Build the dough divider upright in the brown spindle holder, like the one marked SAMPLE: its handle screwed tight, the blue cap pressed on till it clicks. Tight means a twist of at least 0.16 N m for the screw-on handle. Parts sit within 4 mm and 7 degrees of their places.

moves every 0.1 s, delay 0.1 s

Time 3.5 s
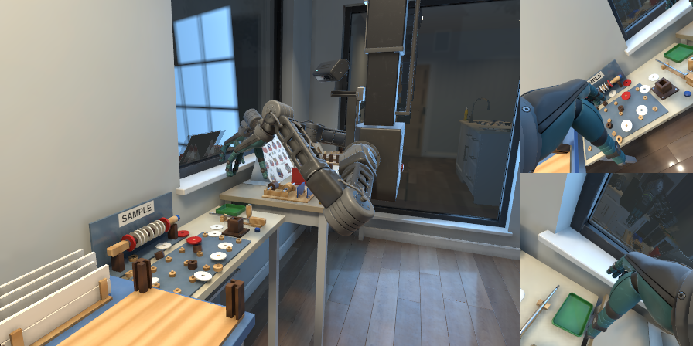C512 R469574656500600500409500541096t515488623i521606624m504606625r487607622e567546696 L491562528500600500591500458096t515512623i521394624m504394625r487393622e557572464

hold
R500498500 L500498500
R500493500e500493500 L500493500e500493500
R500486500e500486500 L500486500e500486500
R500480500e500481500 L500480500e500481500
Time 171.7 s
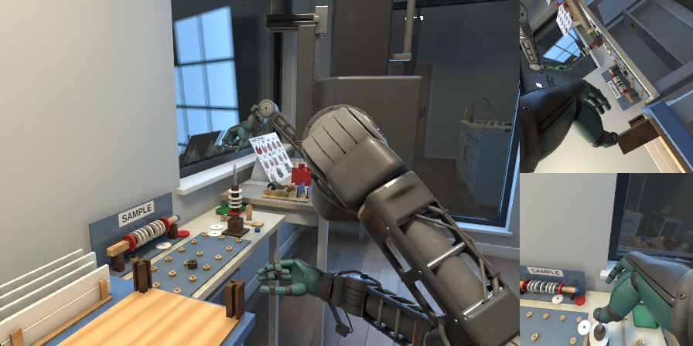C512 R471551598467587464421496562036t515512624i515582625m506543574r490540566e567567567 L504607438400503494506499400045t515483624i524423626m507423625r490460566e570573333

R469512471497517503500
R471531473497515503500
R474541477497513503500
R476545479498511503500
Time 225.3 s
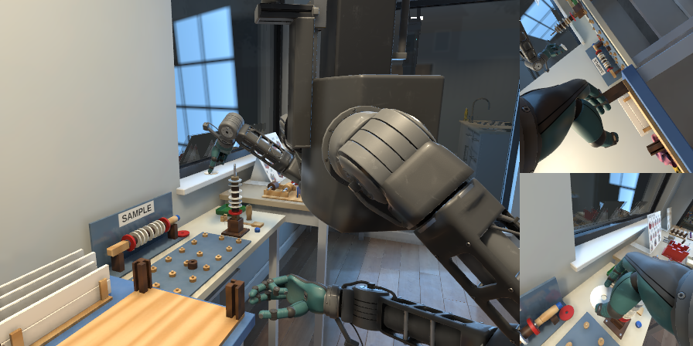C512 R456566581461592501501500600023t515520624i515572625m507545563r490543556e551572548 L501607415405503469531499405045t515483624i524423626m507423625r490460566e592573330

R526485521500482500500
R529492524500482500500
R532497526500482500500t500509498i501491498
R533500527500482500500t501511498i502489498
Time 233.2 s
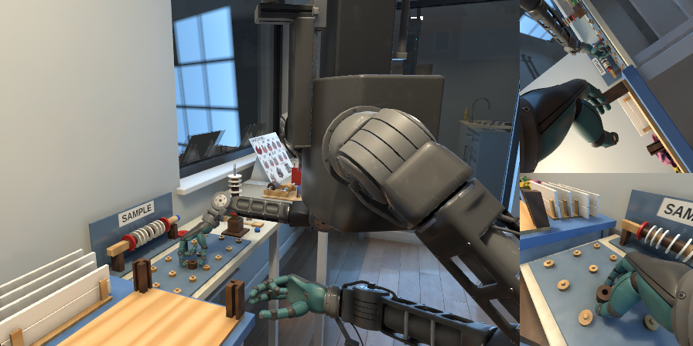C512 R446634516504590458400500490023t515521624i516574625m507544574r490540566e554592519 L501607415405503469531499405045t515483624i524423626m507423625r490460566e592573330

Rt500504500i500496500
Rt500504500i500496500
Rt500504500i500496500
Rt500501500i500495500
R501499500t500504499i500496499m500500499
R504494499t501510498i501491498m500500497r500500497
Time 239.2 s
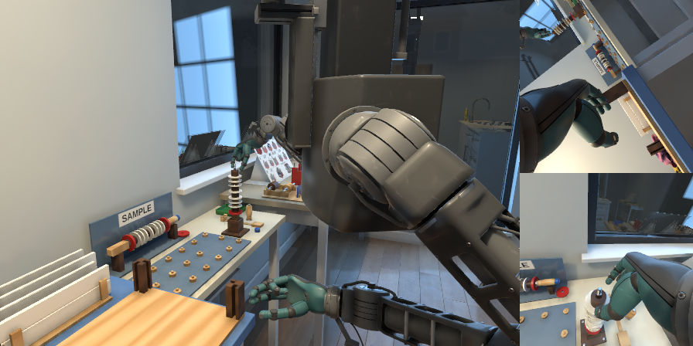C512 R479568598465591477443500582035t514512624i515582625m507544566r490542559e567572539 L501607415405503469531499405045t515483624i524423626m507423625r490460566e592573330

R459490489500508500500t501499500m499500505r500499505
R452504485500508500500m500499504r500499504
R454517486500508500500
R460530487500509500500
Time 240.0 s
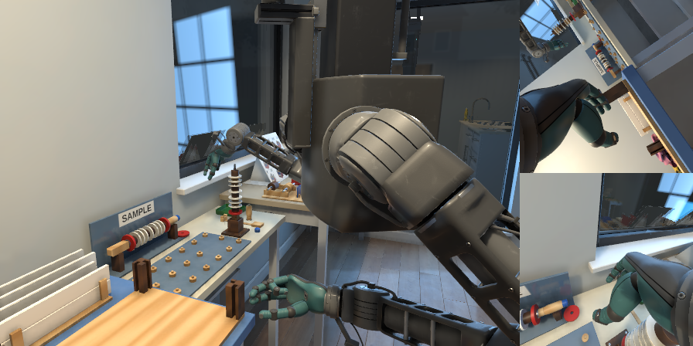C512 R448580592461591485465500594039t515509624i515584625m506543574r490540566e555572546 L501607415405503469531499405045t515483624i524423626m507423625r490460566e592573330

R478548493500508501500e487514491
R479548493500508500500e486515491
R479548493500508500500e483515490
R479547494500508500500e481515488
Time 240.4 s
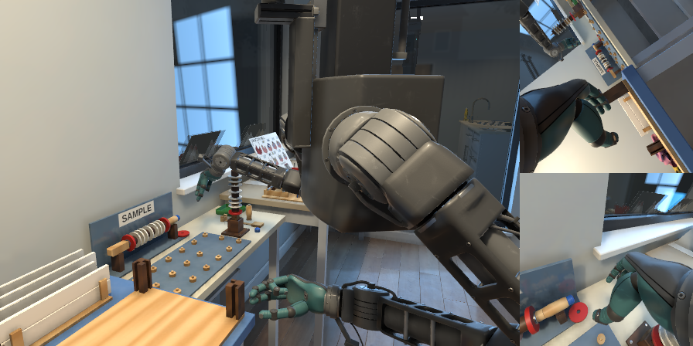C512 R439601589459591490478500597039t515509624i515584625m506543574r490540566e549578543 L501607415405503469531499405045t515483624i524423626m507423625r490460566e592573330

R480545494501508500500e480515487
R484537494501506500500e482512488
R488526496500504501500e487509491
R494513499
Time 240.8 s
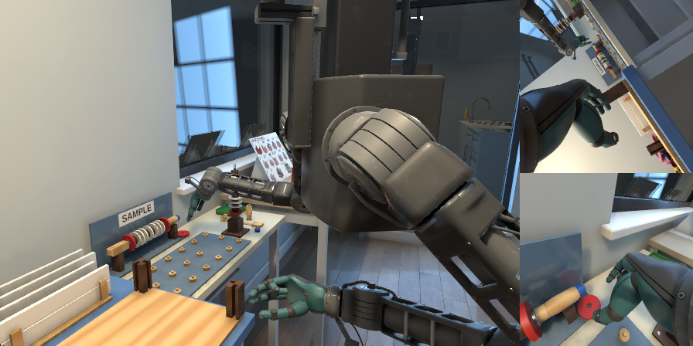C512 R430620587459591495488500599039t515509624i515584625m506543574r490540566e541584539 L501607415405503469531499405045t515483624i524423626m507423625r490460566e592573330

R498504500500501500500
hold
hold
R495509499
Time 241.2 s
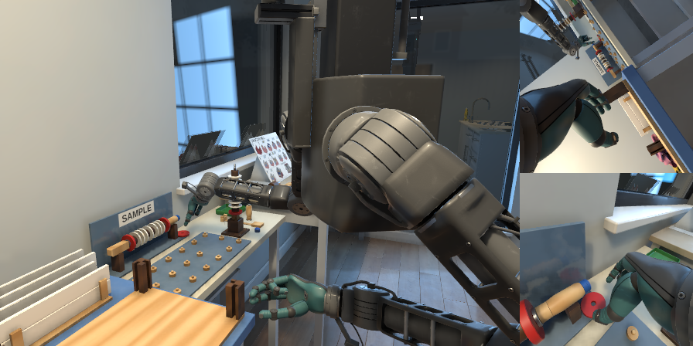C512 R428623587458591496490500600039t515509624i515584625m506543574r490540566e539585538 L501607415405503469531499405045t515483624i524423626m507423625r490460566e592573330

R489519499
R488523498
R491521498
R496517500
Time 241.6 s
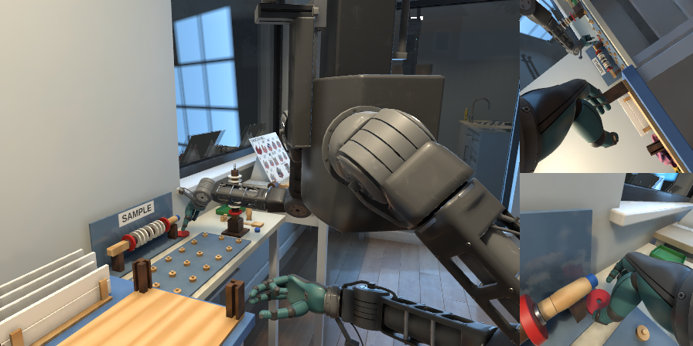C512 R425629586458591496490500600039t515509624i515584625m506543574r490540566e535586536 L501607415405503469531499405045t515483624i524423626m507423625r490460566e592573330

R499512500
R500506500
hold
hold
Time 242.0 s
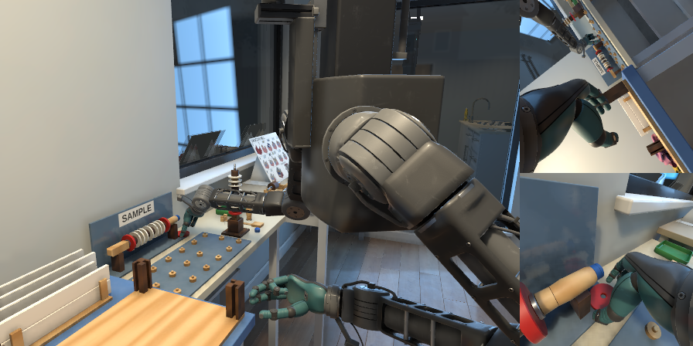C512 R423635586458591496490500600039t515509624i515584625m506543574r490540566e533587535 L501607415405503469531499405045t515483624i524423626m507423625r490460566e592573330

hold
Rt500505500i500495500
hold
Ri500495500
Rt500499500i500499500
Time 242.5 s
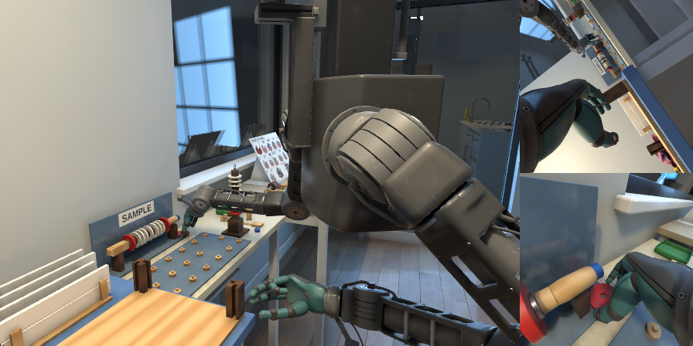C512 R423635586458591496490500600034t515512624i515580625m506543574r490540566e533587535 L501607415405503469531499405045t515483624i524423626m507423625r490460566e592573330

Rt500506500i501493500m500500499r500500499
Rt500507500m500500497r500500498
R500500500t500508499i500492499r500500497
Rt500508499i500493499m500500497r500500497
Rt500508499i500493499m500500498
Rt500507500i501494500m500500498
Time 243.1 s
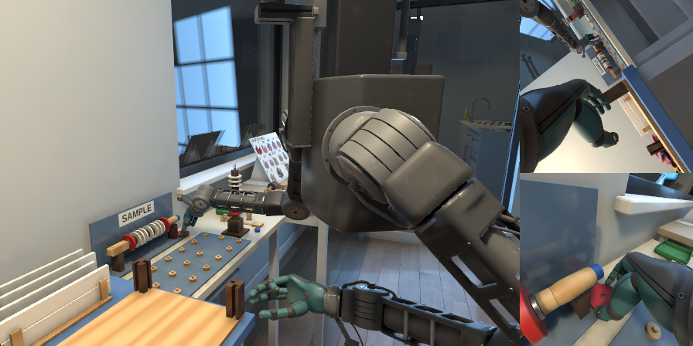C512 R423634586458591496490500600027t515517624i515574625m507543571r490540563e533587535 L501607415405503469531499405045t515483624i524423626m507423625r490460566e592573330

Rt500507499i501493499m500500498r500501498
Rt500507499i501492499m500500498
Rt500509499i501491499m500501498r500501498
Ri501489498m500501498
Rt500511498i501488498r500500498
Rt500512498i501487497m500500498
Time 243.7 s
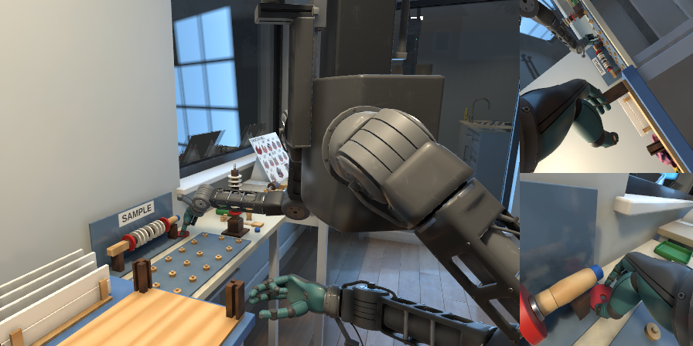C512 R423634586458591496490500600024t516520624i516574625m507544567r490542559e533587535 L501607415405503469531499405045t515483624i524423626m507423625r490460566e592573330

Rt500513497i501486497m500500498r500501498
Rt500514497i501485497m500500498
Rt500516497i502484496m500500498r500501498
R502499498
R506493497
R515484495t500513497i501487497m500501499e517496503
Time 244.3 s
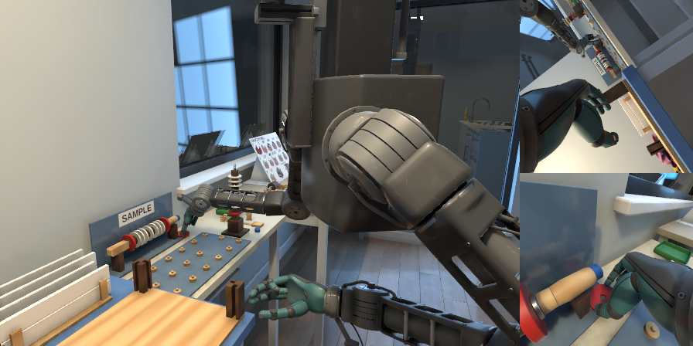C512 R424634586458591496490500600024t516519624i516573625m507544564r490543556e534587535 L501607415405503469531499405045t515483624i524423626m507423625r490460566e592573330

R526475491t500508499i500493499e529495503
R531466493500499500500t500507499e533492504
R527458498499496500500t500509499i500492499e529488508
R520451504500494500500t501511498i501489498e522484513
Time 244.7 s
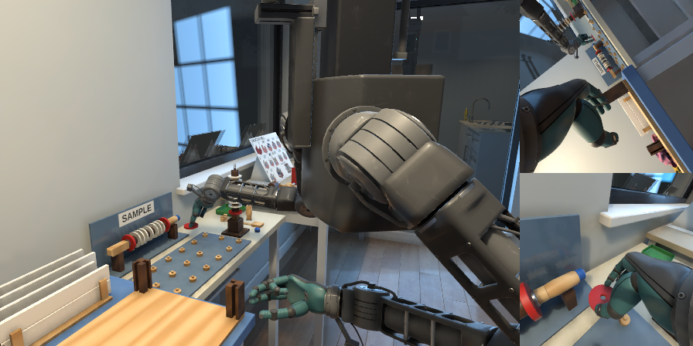C512 R435622583458591496489500599025t515519624i515573625m507545563r490543556e544585535 L502607415405503469531499405045t515483624i524423626m507423625r490460566e592573330

R516448507500494500500t501512497i502488497e517483515
R516447507500494500500t501514497i502486497e513484515
R516448507500494500500t501516496i502484496e511485513
R516449508500494500500t501515497i501486497e508486512
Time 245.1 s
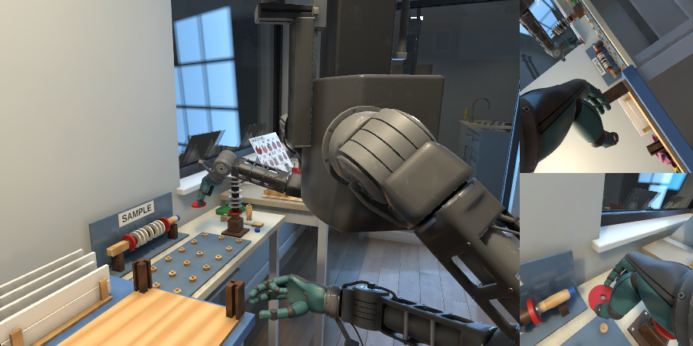C512 R443599585458591492480499598025t515519624i516573625m507545563r490543556e553579541 L501607415405503469531499405045t515483624i524423626m507423625r490460566e592573330

R515448508500494500500t501517497i501484496e505486512
R515448508499494499500t500511498i500490498r500501499e502486512
R516448508499494499500t500506499i500495499e499487512
R516449508500495500500t500507499i500494499e498488512
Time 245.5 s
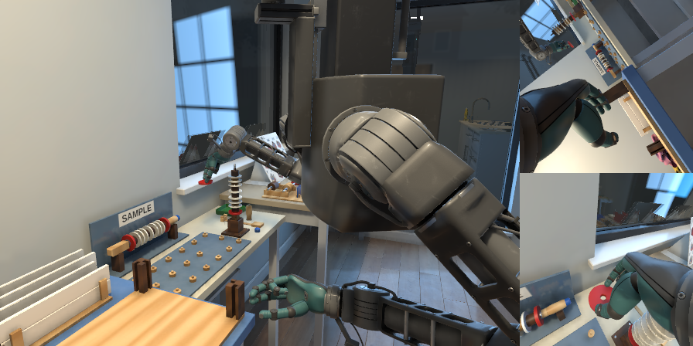C512 R450577588460591488472500596025t515519624i515573625m507545563r490543556e556573546 L501607415405503469531499405045t515483624i524423626m507423625r490460566e592573330

R516449508500495500500t501506499e496488513
R518449509500494500500i501494499e494487513
R521451511500493500500e494487512
R528460514500492500500
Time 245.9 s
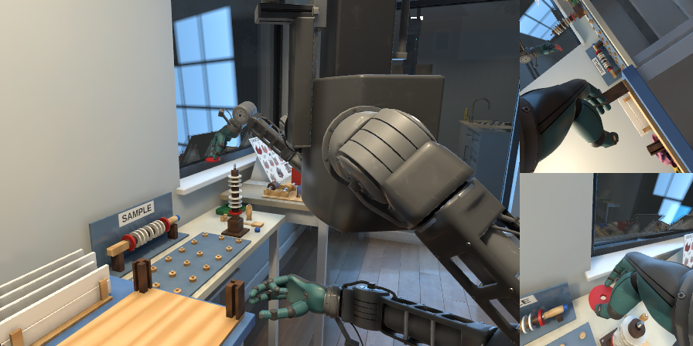C512 R457555592461591485464500593025t515519624i515573625m507545563r490544555e554567551 L501607415405503469531499405045t515483624i524423626m507423625r490460566e592573330

R537472518500491500500t500507499i500493499
R542491520500492500500t500509499i500491499
R542513521500493500500t500511498i501489498
R540529519500493499500t501513498i502488497
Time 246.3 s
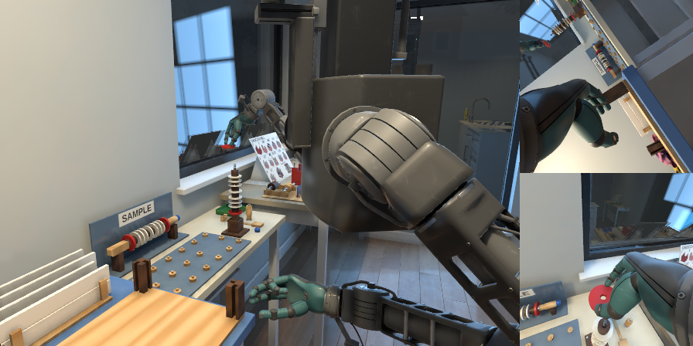C512 R474546599462591480453499588025t515519624i515573625m507545563r490544555e555566551 L501607415405503469531499405045t515483624i524423626m507423625r490460566e592573330

R537535517500493499500t501514497i502486496
R526529511500494500500t501516497i502484496e515510483
R509517501500495500500
R498506495500496500500
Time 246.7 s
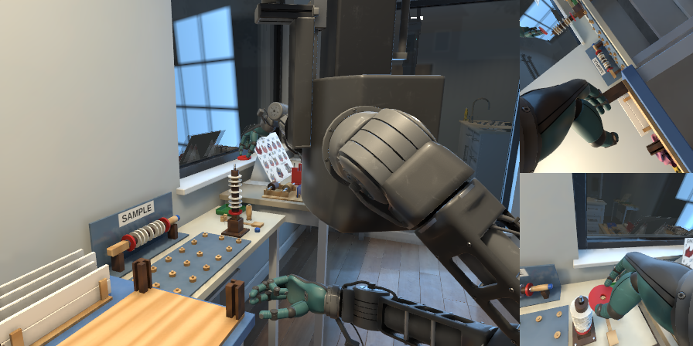C512 R487559604465591477444500583025t515519624i516573625m507545563r490544555e562572543 L501607415405503469531499405045t515483624i524423626m507423625r490460566e592573330

Rt501511498i501490498
Rt500506499i500495499
hold
hold
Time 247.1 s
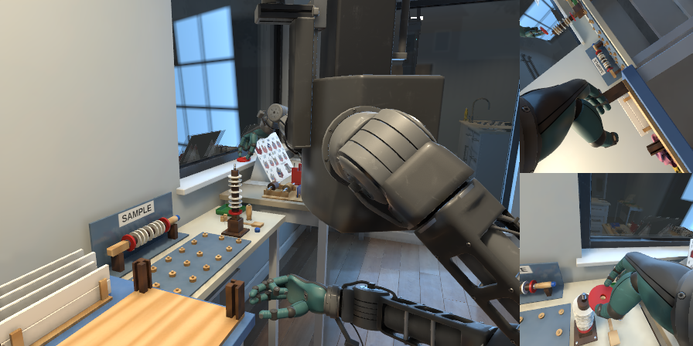C512 R486560603465591476442500581025t515519624i516573625m507545563r490544555e562573542 L501607415405503469531499405045t515483624i524423626m507423625r490460566e592573330

R492501494499500501500t500508499i500492499
R485502489497500502500t501510498i501490498
R482502487496500503500t501512498i501488498
R483502488497500504500t501506499i501494499
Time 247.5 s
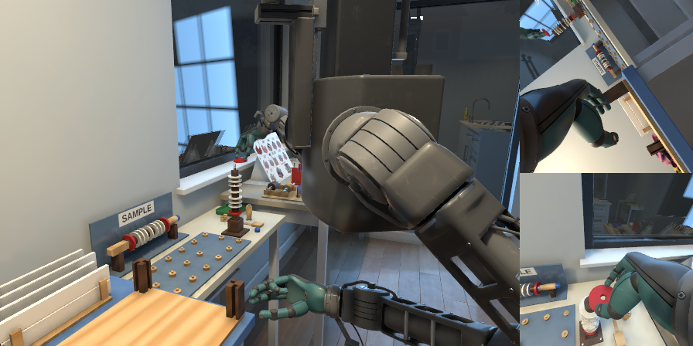C512 R482560600464589473442501581025t515519624i515573625m507545563r490544555e561574542 L501607415405503469531499405045t515483624i524423626m507423625r490460566e592573330

R488505492
R494507496499500501500
R499508499
R500509501t500508499i500492499
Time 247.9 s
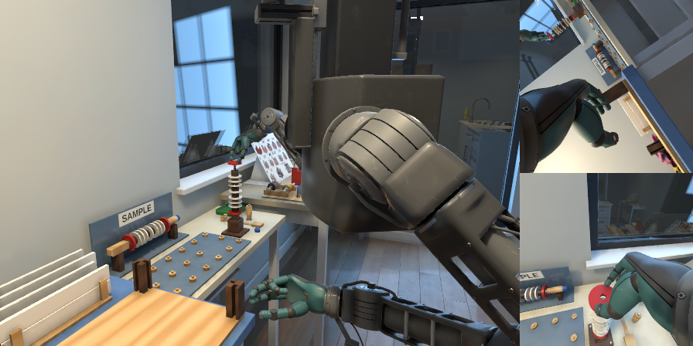C512 R477562597461587471442501581025t515519624i516573625m507545563r490544555e560576540 L501607415405503469531499405045t515483624i524423626m507423625r490460566e592573330

R500510501t500510498i500490498
R500510500t501512498i501488498
R500509500t500506499i501494499
R500508500
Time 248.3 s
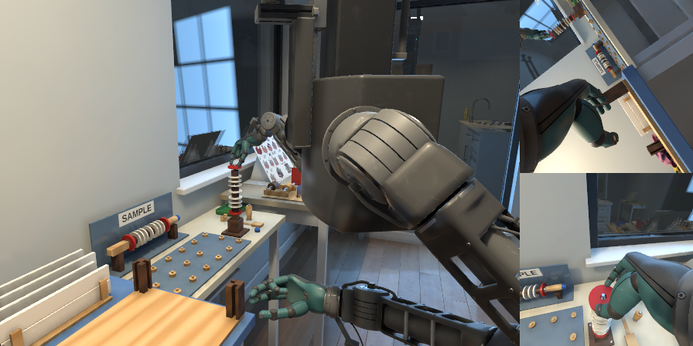C512 R477567597461587471442501581025t515519624i515573625m507545563r490544555e560577538 L501607415405503469531499405045t515483624i524423626m507423625r490460566e592573330

R500505500
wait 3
Rt500505499i500495499m500499501r500499501
Rt500501500i500499500m500499505r500498504
Rt500497500i500504500m500500507r500497508
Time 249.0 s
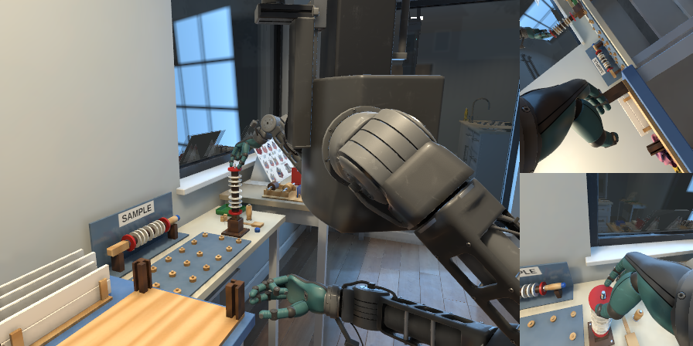C512 R477568597461587471442501581025t515519624i516573625m507545563r490544556e560578537 L501607415405503469531499405045t515483624i524423626m507423625r490460566e592573330

R501499500t500496500i500505500m500499509r500499507
R503494502t500496500i500505500m500499507r500499506
R506488505r500499504
R513485511
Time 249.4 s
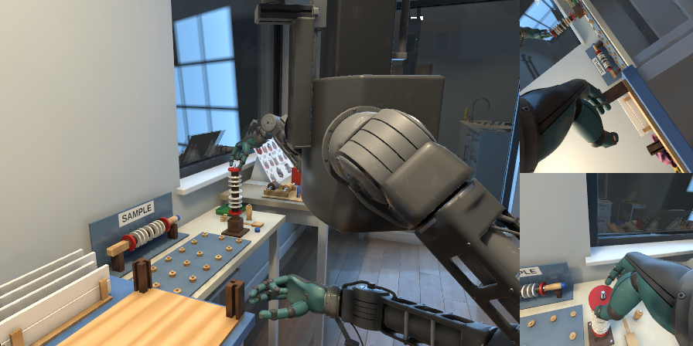C512 R478567597461587471442501581030t515516624i515578625m507544573r490541564e561578538 L501607415405503469531499405045t515483624i524423626m507423625r490460566e592573330

R519487515
R518490514
R514493510
R507496505
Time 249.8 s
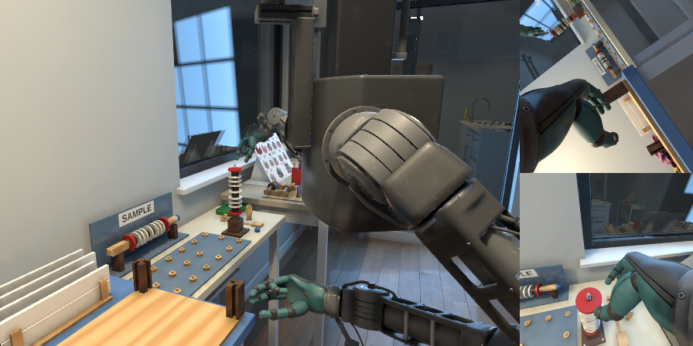C512 R485562602461587471442501581031t515515624i515578625m507543574r490540566e561575540 L501607415405503469531499405045t515483624i524423626m507423625r490460566e592573330

hold
hold
R500500500
R500498500 L500498500
R500494500e502493500 L500494500e500494500
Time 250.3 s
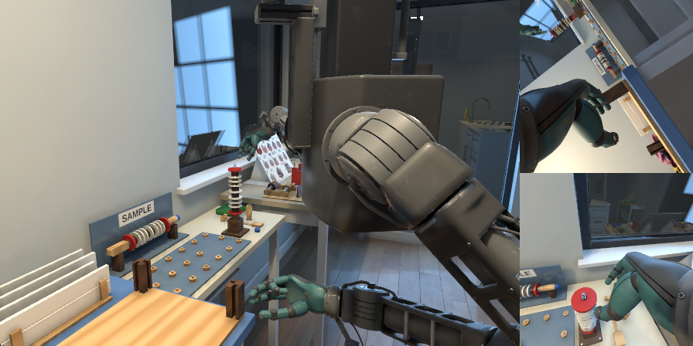C512 R487561603461587471442501581031t515515624i515578625m507543574r490540566e561575541 L501607415405503469531499405045t515483624i524423626m507423625r490460566e592573330

R500490500e502488499 L500490500e500489500
R500486500e501484499 L500486500e499485500
R500483500e500482499 L500483500e499482500
R500479500e500479500 L500479500e500479500
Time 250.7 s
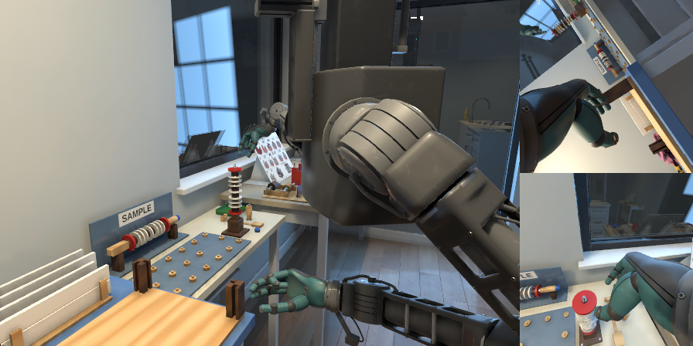C512 R487557603461587471442501581031t515515624i515578625m507543574r490540566e562570541 L501603415405503469531499405045t515483624i524423626m507423625r490460566e592569330

R500476500e499478501 L500476500e501478500
R500473500e499477503 L500473500e502477500
R500476500e500478501 L500476500e501478500
R500478500e500479500 L500478500e500479500
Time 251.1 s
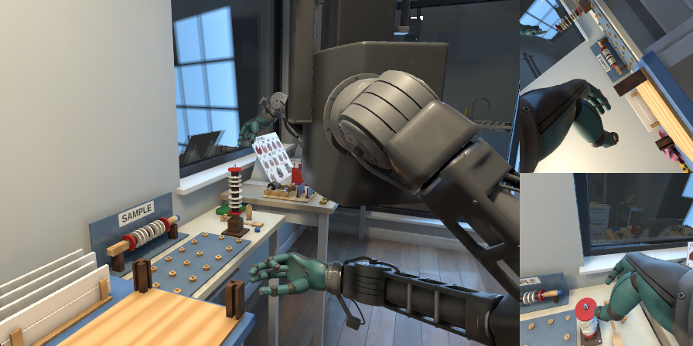C512 R487546603461587471442501581031t515515624i515578625m507543574r490540566e562561542 L501593415405503469531499405045t515483624i524423626m507423625r490460566e592559330

R500479500e500479500 L500479500e500479500
R500479500e500479500 L500479500e500479500
R500481500e500480499 L500480500e500480500
R500480500e500480500 L500480500e500480500
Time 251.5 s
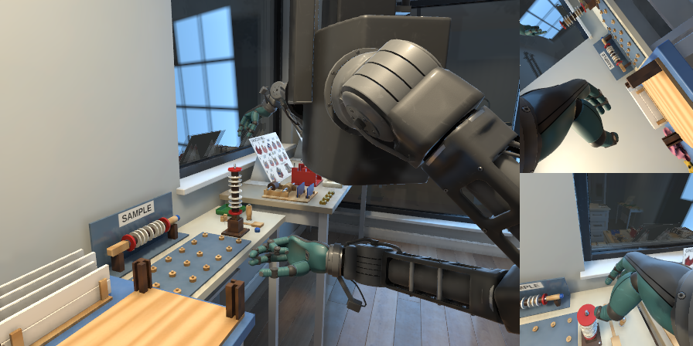C512 R487537603461587471442501581031t515515624i515578625m507543574r490540566e562551542 L501583415405503469531499405045t515483624i524423626m507423625r490460566e592550330

R500480500e500480500 L500480500e500480500
R500480500e500480500 L500480500e500480500
R500481500e500480499 L500481500e500480500
R500479500e500479500 L500479500e500479500
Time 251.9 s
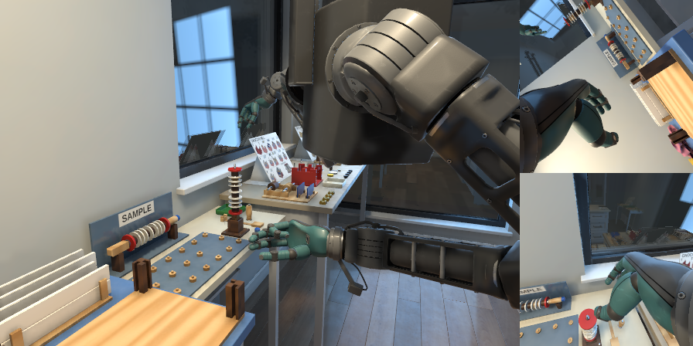C512 R487528603461587471442501581031t515515624i515578625m507543574r490540566e562543542 L501575415405503469531499405045t515483624i524423626m507423625r490460566e592542330

R500479500e500479500 L500479500e500479500
R500480500e500480499 L500480500e499480500
R500480500e500479500 L500480500e500479500
R500478500e500478500 L500478500e500479500
